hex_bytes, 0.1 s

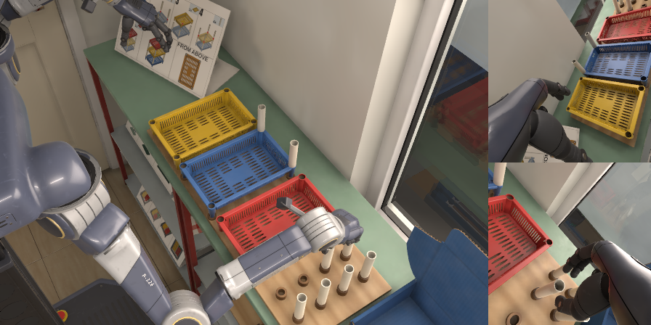R 199 1060 617, 0 100 0, 66 0 76, 37, tips 15 20 124, 24 72 125, 6 72 126, -10 40 66, -21 39 60. L -265 887 1114, 0 100 0, -99 0 14, 96, tips 15 12 123, 24 -105 124, 6 -106 125, -10 -40 66, -21 -39 60. Base. Camera 1215, 0 78 63, 100 0 0

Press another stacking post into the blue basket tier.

7FE7FF853800800800B7B800800800800800800800800800800800800800800800800800800800800800000800800800800800800800800800800800800800800800800800800
